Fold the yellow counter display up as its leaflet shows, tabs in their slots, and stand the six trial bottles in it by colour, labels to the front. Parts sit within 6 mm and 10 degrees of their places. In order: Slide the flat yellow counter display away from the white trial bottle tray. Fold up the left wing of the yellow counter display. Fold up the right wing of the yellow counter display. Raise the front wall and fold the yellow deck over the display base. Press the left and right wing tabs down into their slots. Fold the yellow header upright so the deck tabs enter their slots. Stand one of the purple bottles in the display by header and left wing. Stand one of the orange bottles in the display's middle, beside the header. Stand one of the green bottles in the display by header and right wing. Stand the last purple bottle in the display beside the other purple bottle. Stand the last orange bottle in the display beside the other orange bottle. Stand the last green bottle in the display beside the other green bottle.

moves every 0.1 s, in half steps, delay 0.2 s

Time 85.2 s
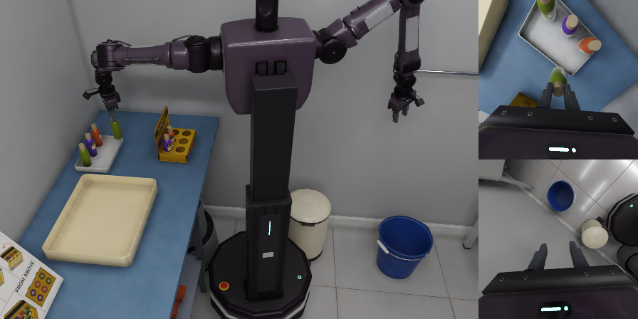C541 R667768620520597517421526445044e637628602 L365783648500600500469500595022e390677589

L591500582502574499500
L590502581502574499500
L592500584500576500500
L592500584500576500500
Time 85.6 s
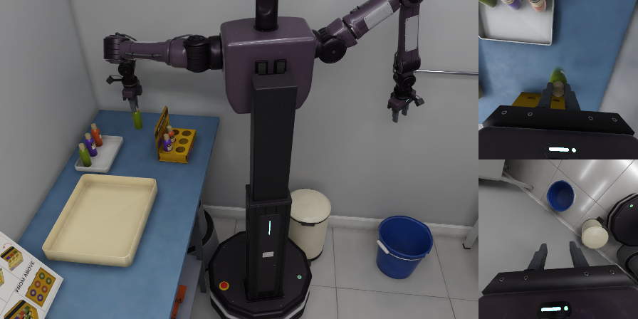C541 R667768620519597517421526445044e637627602 L387784669500600500534500594022e394677603

L598502573500574500500
L607502554500574500500e538494562
L614500520502576499500e525488542
L615496482502576499500
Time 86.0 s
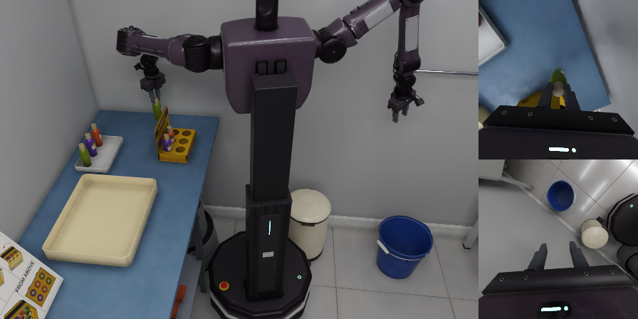C541 R668768621519597517421526445044e637627602 L407785684499600499576501565022e402677620

L589498439500576500500
L551498408499576498500
L502500396499574498500
L466500403499568498500
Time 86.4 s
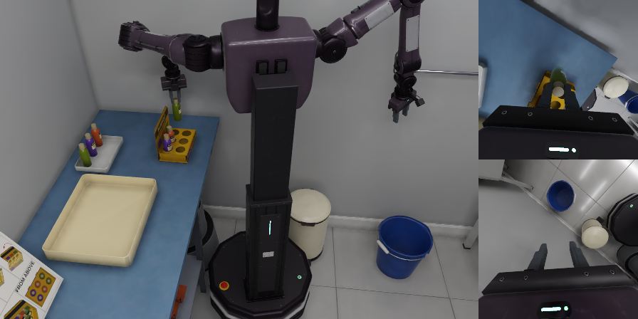C541 R668768620519597517421525445044e637627602 L427785670499600500600501503022e400674616

L470500441499542498500
L489498481499514498500
hold
hold
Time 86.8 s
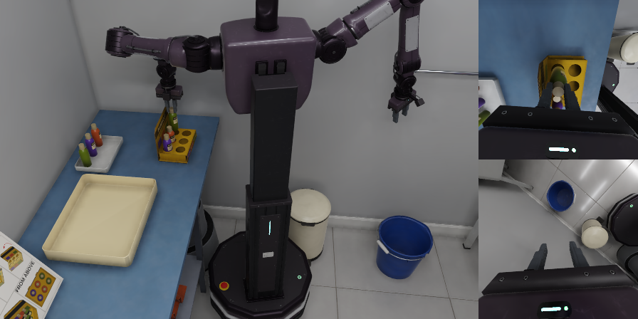C541 R667768620520597517421526445044e637627602 L422785659501600500597499477022e394673605

hold
L498498496
L496498495
L496500495
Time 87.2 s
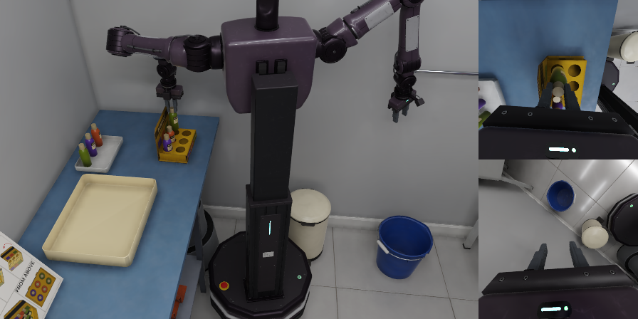C541 R668768621519597517421525445044e637627602 L422785660500600500597500478022e394673605

L497500497
hold
hold
hold
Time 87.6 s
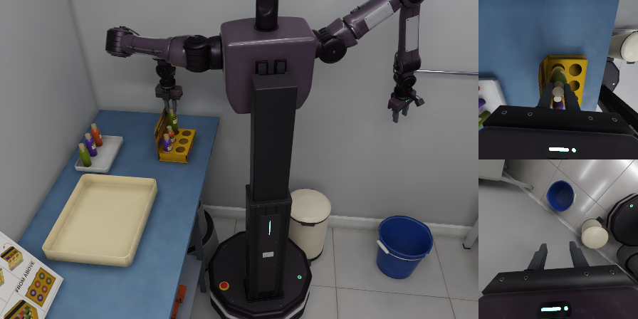C541 R668768620519597517421526445044e637627602 L422785659500600500598500478022e394673605

L499508498501500502500
L500520500
L500526500
L499526498
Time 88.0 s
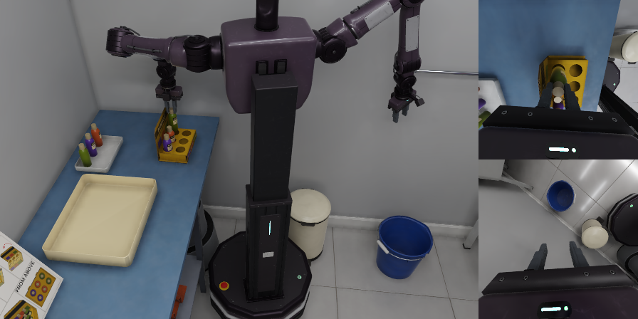C541 R668768620519597517421526445044e637627602 L422787660500600500598500478022e395674606

L499528498
L499528498
L499528498
L498526496
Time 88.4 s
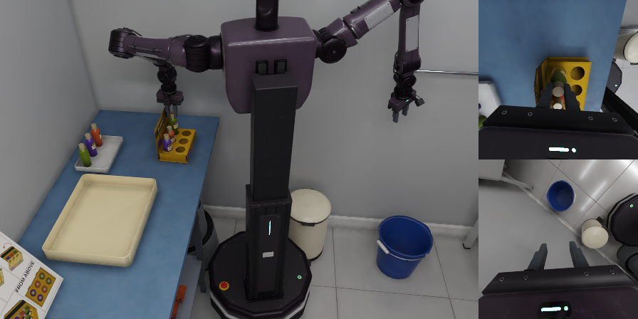C541 R668768621519597517421526445044e637627602 L422794660500600500598500478022e396676609

L500522496e505520507
L499518498500502500510e503520503
L499510498500500500508e503514501
Le502502504
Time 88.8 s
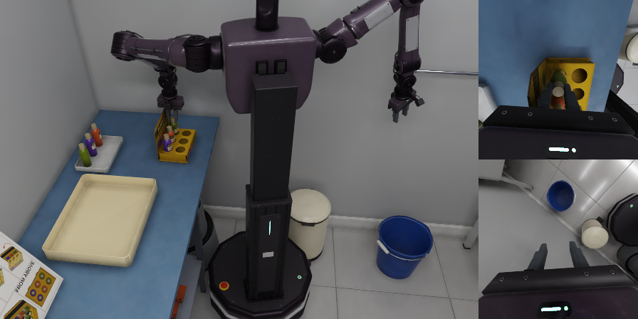C541 R668768620519597517421526445044e637628602 L422800660500600500597500477022e397680610

hold
hold
hold
hold
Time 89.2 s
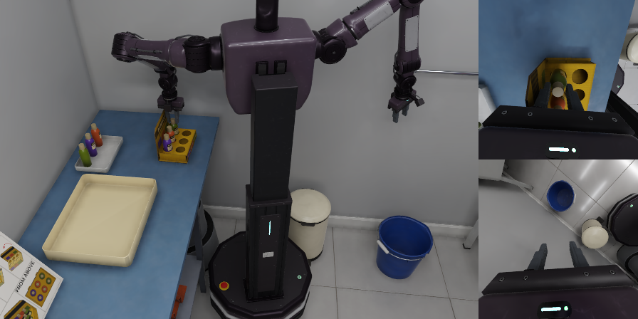C541 R668768620519597517421526445044e637627602 L422800660500600500597500478030e397680610

hold
hold
L499500498
L500500500
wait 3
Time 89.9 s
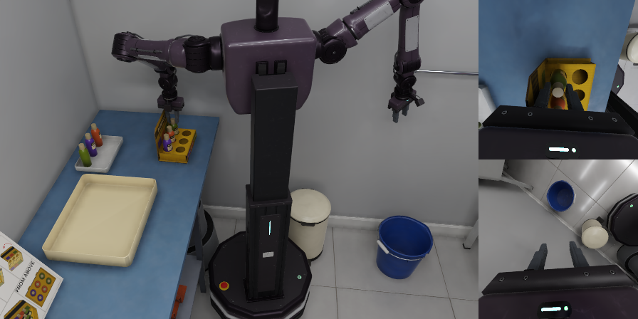C541 R668768620519597517421526445044e637628602 L422800660500600500597500478030e397680611

L507446497
L511394495
L500382491500502500500
L482396484500502500514
L439442476
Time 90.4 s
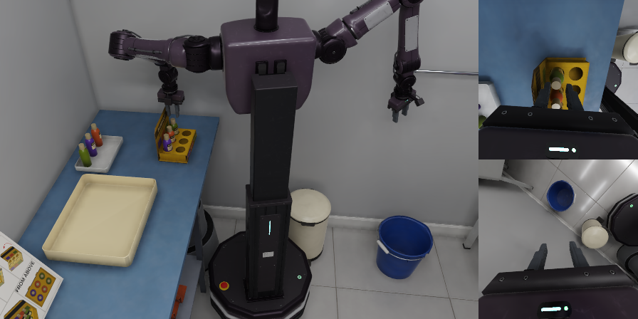C541 R668768620519597517421526445044e637628602 L423782659499600500597501477030e394674603

L399490468498502501500
L379514464
L379520463499502498500
L382520465
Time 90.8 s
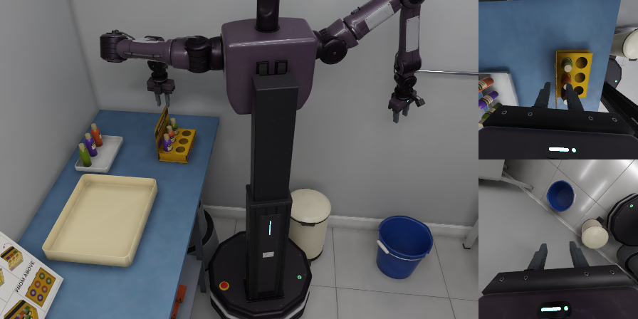C541 R668768620519597517421525445044e637628602 L408776654499600500597501476032e390673590

L384516466500502500500
L384516466501502502500e498496490
L384518466501502502500
L383516466
